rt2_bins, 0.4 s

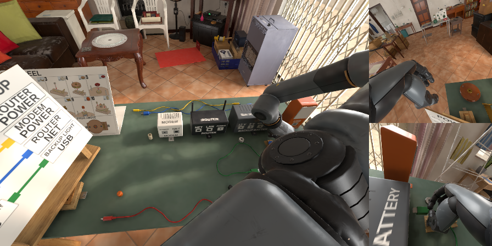R 212 -603 35, 8 -19 -98, -87 -49 2, 0, tips 15 38 108, 24 51 110, 6 44 69, -13 41 61. L 458 402 498, 26 -13 -96, -18 -98 9, 30, tips 17 -23 123, 26 -70 124, 6 -70 124, -15 -70 121. Base. Head -35 50. Camera 113 -44 614, 53 -37 -77, -57 -82 0

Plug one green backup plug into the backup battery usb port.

0 134 125 127 128 128 128 255 128 130 127 127 126 126 128 128 126 128 129 127 128 128 128 128 128 128 174 128 128 128 128 128 128 128 128 128 128 128 128 128 128 128 128 128
